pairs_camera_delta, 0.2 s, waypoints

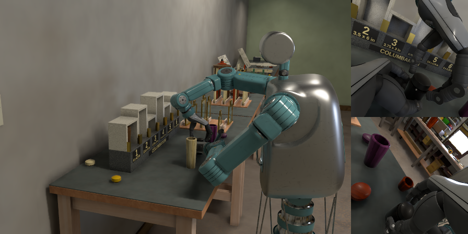R 117 107 1800, -1 97 25, 99 -2 11, 49, tips 15 15 125, 21 79 126, 4 78 125. L 115 147 1805, 14 14 98, 99 5 -15, 32, tips 15 -22 124, 21 -69 125, 5 -68 125. Base. Camera 612, 1 -97 -25

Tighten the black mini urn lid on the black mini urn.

R: position x=+1 y=+0 z=-2 rotation rx=+0.0 ry=+0.5 rz=+0.1 grip=-11 thumb thumb_x=+0 thumb_y=+6 thumb_z=+0 index index_x=+0 index_y=-6 index_z=+0 middle middle_x=+0 middle_y=-5 middle_z=+0 | L: position x=+0 y=+0 z=+0 grip=-15 thumb thumb_x=+3 thumb_y=-28 thumb_z=-9 index index_x=-1 index_y=+20 index_z=-6 middle middle_x=+0 middle_y=+8 middle_z=-2 | base forward=+0 left=+0 turn_left=+0.0
